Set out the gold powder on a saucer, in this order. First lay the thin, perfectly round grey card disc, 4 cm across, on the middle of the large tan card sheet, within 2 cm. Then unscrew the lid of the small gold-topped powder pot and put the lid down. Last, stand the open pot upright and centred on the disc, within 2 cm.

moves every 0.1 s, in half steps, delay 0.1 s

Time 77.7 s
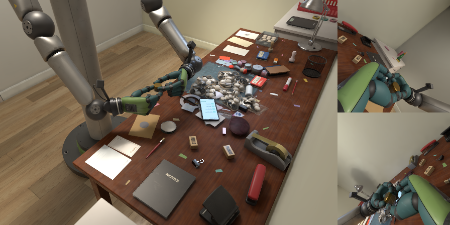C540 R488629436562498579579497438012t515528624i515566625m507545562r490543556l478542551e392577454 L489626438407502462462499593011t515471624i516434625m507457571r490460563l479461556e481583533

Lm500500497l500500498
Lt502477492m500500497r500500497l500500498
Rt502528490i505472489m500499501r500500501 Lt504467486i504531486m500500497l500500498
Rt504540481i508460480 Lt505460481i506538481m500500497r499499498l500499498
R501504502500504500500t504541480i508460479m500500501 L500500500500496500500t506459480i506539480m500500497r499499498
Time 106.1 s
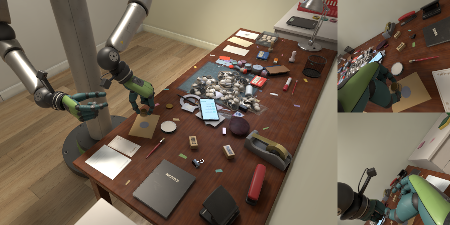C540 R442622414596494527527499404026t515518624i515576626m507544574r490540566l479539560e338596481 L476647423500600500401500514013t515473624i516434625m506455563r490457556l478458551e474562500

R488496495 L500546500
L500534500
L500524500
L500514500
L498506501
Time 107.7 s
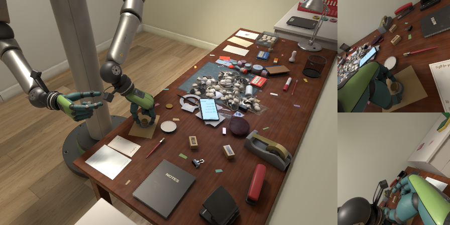C540 R441622413596494527527499404026t515518624i515576626m507544574r490540566l479539560e337596482 L475656423500600500401500514023t515479624i515427626m506456566r490458558l478460553e467565499

Lm500500506r500501504
Lm500501505l500500503
Lm500501504r500500502
Ll500500502
Lr500500502
Lr500500502l501500502
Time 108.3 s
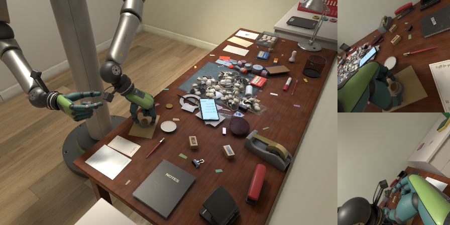C540 R441622413596494527527499404026t515518624i515576626m507544574r490540566l479539560e337596482 L475656423500600500401500514025t515481624i515426626m506457574r490459564l478461558e467565499

hold
L500490500
L500472500r500501501
L502454501
L503442503
L503434510
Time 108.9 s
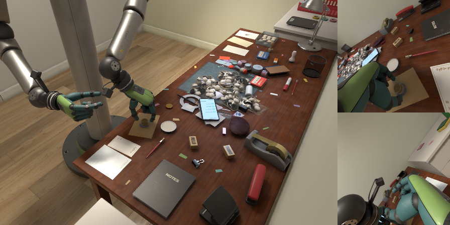C540 R441622413596494527527499404026t515518624i515576626m507544574r490540566l479539560e337596482 L476648423500600499401500514025t515481624i515426626m506457574r490460566l479461559e475562501

L505430517e560474515
L508426523e563470518
L510422528e560470523
L508432529e551476521
L508452521
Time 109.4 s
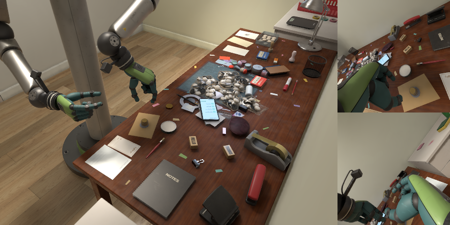C540 R441622413596494527527499404026t515518624i515576626m507544574r490540566l479539560e337596482 L478629429500600499401500514025t515481624i515426626m506457574r490460566l479461559e491555507

L505470511
L502488506
hold
hold
hold
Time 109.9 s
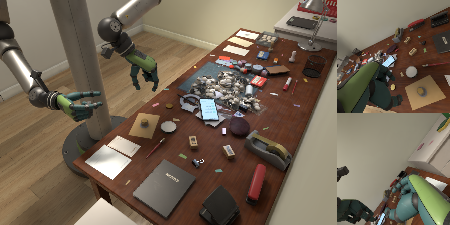C540 R441622413596494527527499404026t515518624i515576626m507544574r490540566l479539560e337596482 L478623431500600499401500514025t515481624i515426626m506457574r490460566l479461559e493554508

hold
hold
hold
hold
hold
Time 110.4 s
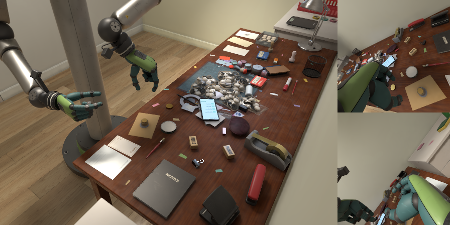C540 R441622413596494527527499404026t515518624i515576626m507544574r490540566l479539560e337596482 L478623431500600500401500514025t515481624i515426626m506457574r490460566l479461559e493554508

hold
hold
hold
hold
hold
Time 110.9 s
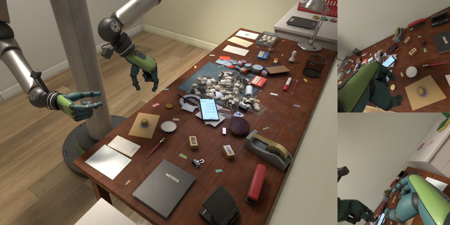C540 R441622413596494527527499404026t515518624i515576626m507544574r490540566l479539560e337596482 L478623431500600500401500514025t515481624i515426626m506457574r490460566l479461559e493554508

done
